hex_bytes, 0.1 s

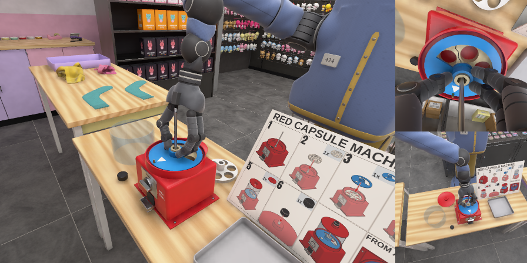R -46 336 524, -17 96 -23, 82 1 -57, 31, tips 0 -27 176, 15 27 178, -15 26 177. Camera 1243, 2 48 88, 100 -4 0

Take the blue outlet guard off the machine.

7E77FD7C2800800800E5C800800800800800800800800800
